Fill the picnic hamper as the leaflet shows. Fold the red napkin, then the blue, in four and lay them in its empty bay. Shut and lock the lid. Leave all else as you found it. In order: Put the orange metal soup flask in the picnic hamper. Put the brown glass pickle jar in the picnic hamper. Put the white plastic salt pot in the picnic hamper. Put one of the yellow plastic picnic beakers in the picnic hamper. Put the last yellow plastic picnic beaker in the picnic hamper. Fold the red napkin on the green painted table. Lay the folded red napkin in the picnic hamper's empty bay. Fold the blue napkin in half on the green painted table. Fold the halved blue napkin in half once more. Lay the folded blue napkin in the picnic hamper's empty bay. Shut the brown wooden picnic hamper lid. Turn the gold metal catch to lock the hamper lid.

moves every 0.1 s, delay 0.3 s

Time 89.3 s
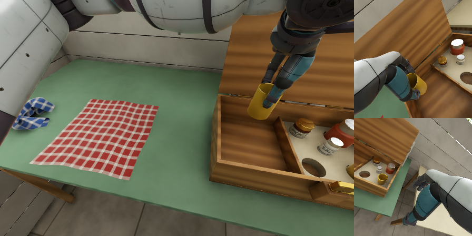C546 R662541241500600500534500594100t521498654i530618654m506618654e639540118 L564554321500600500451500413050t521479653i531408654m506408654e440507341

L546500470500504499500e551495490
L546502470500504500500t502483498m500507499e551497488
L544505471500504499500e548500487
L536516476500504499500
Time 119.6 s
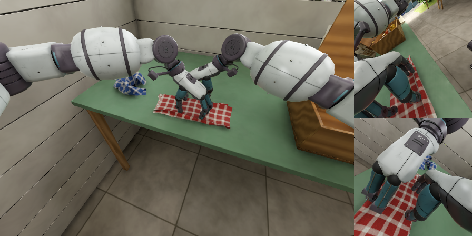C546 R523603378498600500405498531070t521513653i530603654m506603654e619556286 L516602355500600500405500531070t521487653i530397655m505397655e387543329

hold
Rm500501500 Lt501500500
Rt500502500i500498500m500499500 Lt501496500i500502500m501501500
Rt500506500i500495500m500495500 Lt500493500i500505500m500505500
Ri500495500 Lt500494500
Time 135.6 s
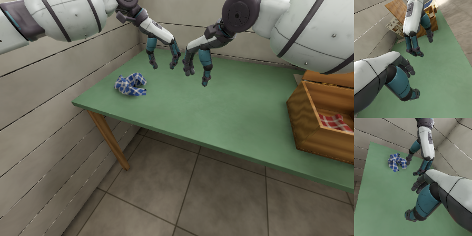C546 R518570372500600500447500585070t522513653i530603655m506603655e626532283 L484570397500600500400500491050t521477653i530407655m506407655e377529324

R446507503501506500500e458498525 L451505524500496500500e489503493
R446508503501507500500e456499524 L451506524500496501500e492503495
R446508503501507500500e454499523 L451507524501496501500e494503496
R446508503501506500500e452499521 L451507525501496501500e495503497
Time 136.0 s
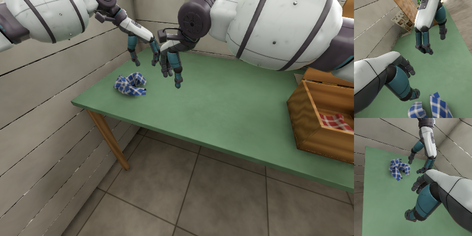C546 R495573373500600499455501589070t522513653i530603655m506603655e610531295 L463572408501600500401501485050t521477653i530407655m506407655e371530319

R460505502501504500500e464499514 L451505524500496501500e497502498
R482503500 L452505524500496500500e501502501
R498500500 L465503518e502501502
L486501508501499501500
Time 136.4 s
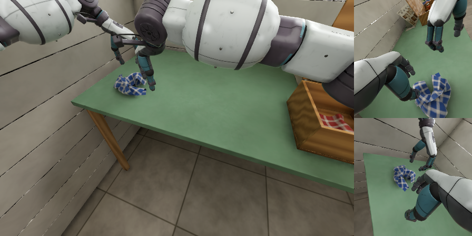C546 R472576374500600500464500593070t522513653i530603655m506603655e590530305 L442575418500600500402500480050t521477653i530407655m506407655e368531317

L499501501
hold
hold
hold
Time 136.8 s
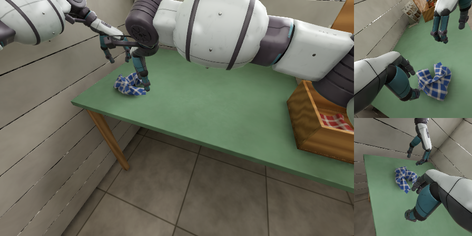C546 R470576374500600500465500594070t522513653i530603655m506603655e585530306 L430576424501600500403501477050t521477653i530407655m506407655e368532317

L496517492500504500500
L492533484500507500500
L492536486500505500500
L495528493
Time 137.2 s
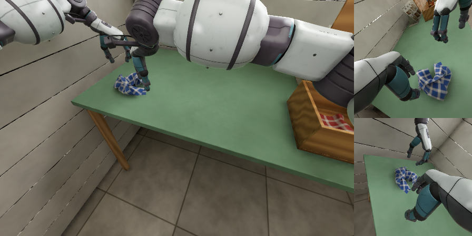C546 R470576374500600500464500593070t522513653i530603655m506603655e586530306 L430576424500600500403500477050t521477653i530407655m506407655e368532317

R500500500 L499525498e499505500
L500523499
L501513500
hold
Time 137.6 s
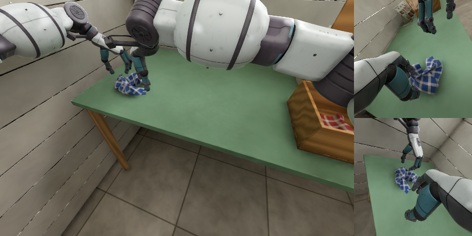C546 R470576374500600500464500593070t522513653i530603655m506603655e586530306 L427590419500600500401500483050t521477653i530407655m506407655e365537314

L499500500
hold
hold
hold
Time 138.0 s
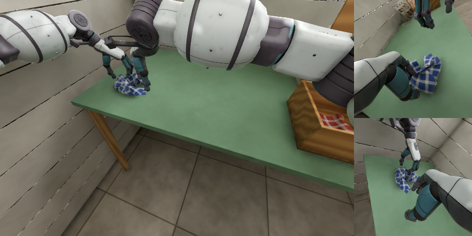C546 R470576374500600500464500593070t522513653i530603655m506603655e586530306 L427595419500600500401500483050t521477653i530407655m506407655e364538313

Lt500497500i500503500m500504500
Lt500495500i500505500m500505500
Li500505500m500505500
Lt500496500i500505500m500505500
Lt500496500i500505500m500505500
Lt500496500i500505500m500505500
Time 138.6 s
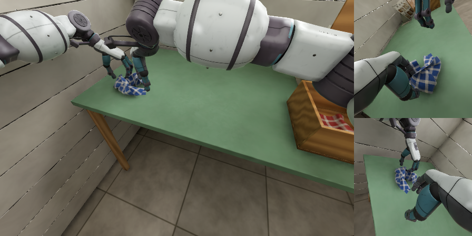C546 R470576374500600500464500593070t522513653i530603655m506603655e586530306 L427595419500600500401500483045t521475653i530410655m506410655e364538313

Lt500496500i500505500m500505500
Lt500496500i500505500m500505500
Lt500495500i500505500m500505500
Lt500495500i500505500m500505500
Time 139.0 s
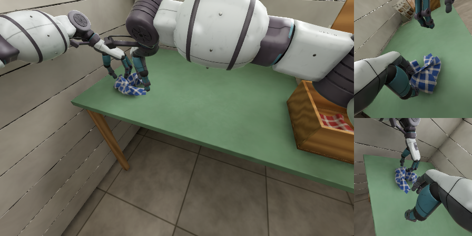C546 R470576374500600500464500593070t522513653i530603655m506603655e586530306 L427595419500600500401500483034t521470653i530416655m506416655e364538313

Lt500495500i500505500m500505500
Lt500495500i500505500m500506500
Lt500495500i500505500m500506500
Lt500495500i500505500m500506500
